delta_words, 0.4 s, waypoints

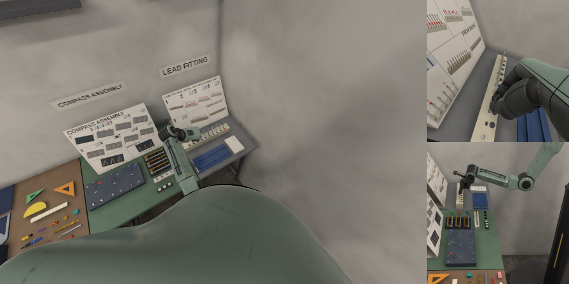R -133 789 565, -11 95 29, 92 -1 40, 0, tips 21 47 148, 23 65 150, 8 54 76, -14 52 67. Base. Head 14 56. Camera 1689, 0 83 56, 100 0 0

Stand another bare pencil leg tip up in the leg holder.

R down 9 near 1 tipaway 16 tipleft 10t502509497i501492497m500500500r500500500 B500500500
